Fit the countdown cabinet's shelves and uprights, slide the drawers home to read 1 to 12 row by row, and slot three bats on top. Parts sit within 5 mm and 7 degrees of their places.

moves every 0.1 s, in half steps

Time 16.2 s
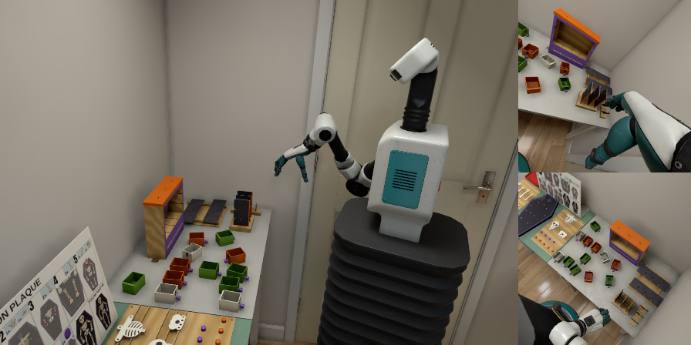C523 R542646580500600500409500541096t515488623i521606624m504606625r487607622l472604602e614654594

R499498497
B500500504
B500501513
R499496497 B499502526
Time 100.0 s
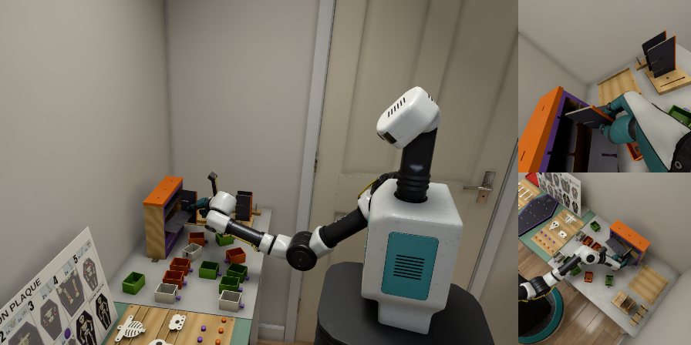C523 R447678567412540525539532587000t512545623i524555626m507560628r490543556l478542551e548673496

R492494487486532507500
R493496488487526506500
R495496489492516504500i499496498m499490496
hold
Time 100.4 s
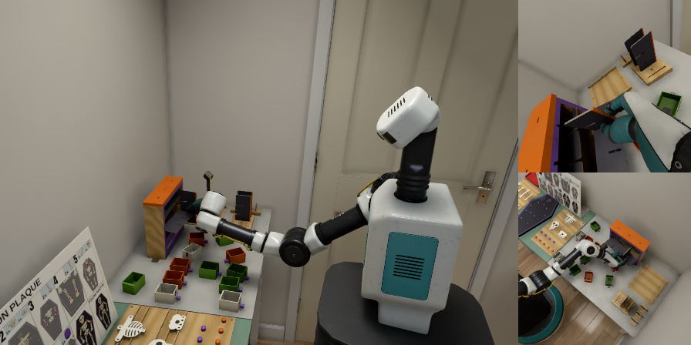C523 R446678566416540538553539575000t511547622i524555626m508563629r490543556l478542551e542668494

hold
hold
R494494491497512501500
R489492488496524499500
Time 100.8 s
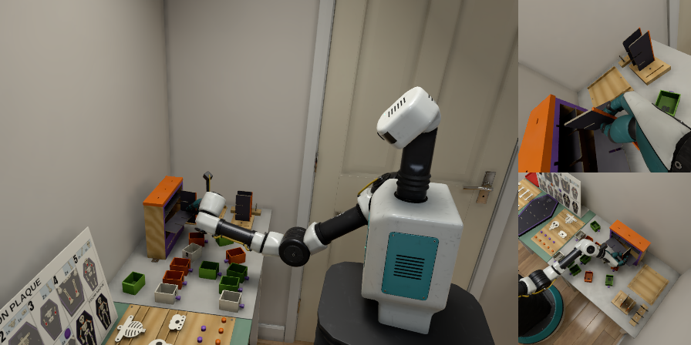C523 R446678566418540540555539574000t511547622i524555625m508563629r490543556l478542551e541667494

R486490486494532501500
R487492484496532502500m498487495
R489492483497526501500
R494492484497518501500m497484494
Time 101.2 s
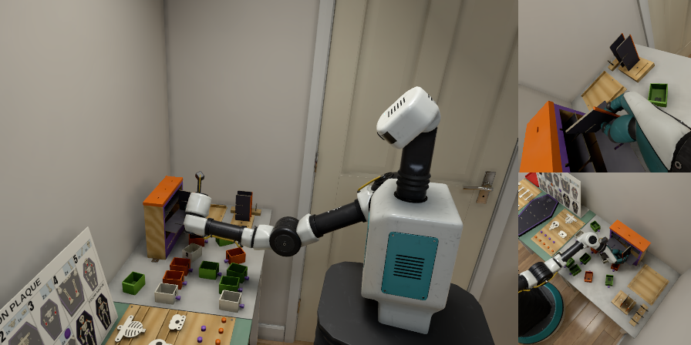C523 R445677566428540556569541560000t511549621i524555625m509565630r490543556l478542551e533657493

R496494485497510501500
hold
R496496488
Rt508508496i500497499
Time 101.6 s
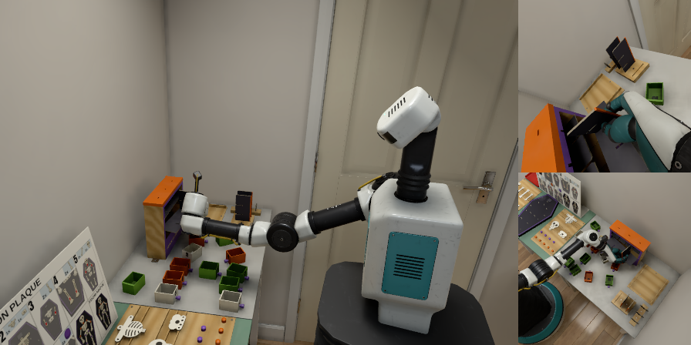C523 R445676566431541559572540557000t510549621i524555625m509565630r490543556l478542551e532654493

hold
hold
R496498488501494498500
R497498486505488496500
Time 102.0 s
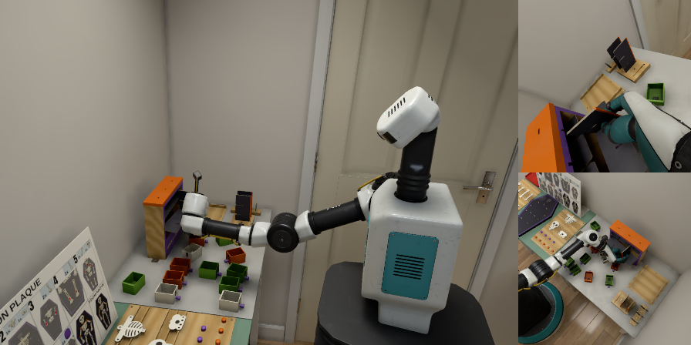C523 R445676566430541558571539559000t511549621i524555625m509566630r490543556l478542551e532655493

R497500486509486494500
R499500487510486492500t508508497m497482493
R498500489510486492500
R498498489507486493500
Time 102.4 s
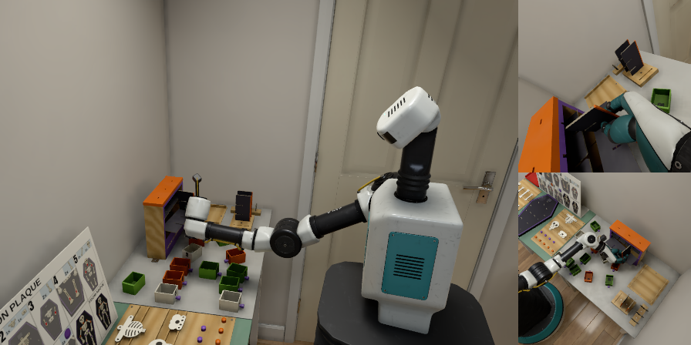C523 R445677566427540555567530567000t512549621i525556625m508566630r490543556l478542551e534659492

R498498489505490496500
hold
hold
hold
R497498491492500502500
